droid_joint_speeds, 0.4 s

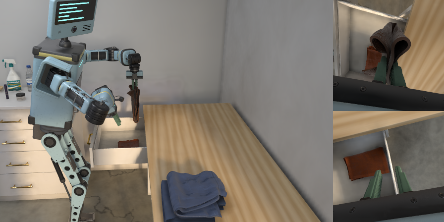R joints 76 47 -90 141 41 -94 93, 331 -169 945, 40 -2 -92, 0 -100 2, 30. L joints 93 43 -80 109 -94 97 -25, 434 197 1036, -1 1 -100, 100 1 -1, 10. Torso joints 503. Base. Camera 415 -1990 1772, 10 92 -38, 99 -10 1

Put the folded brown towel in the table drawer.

[0.00, 0.00, 0.00, 0.00, 0.00, 0.00, 0.00, 0.73, -0.20, -0.05, -0.11, -0.15, -0.22, -0.20, -0.10, 0.95, 0.000, 0.000, 0.000, 0.000]
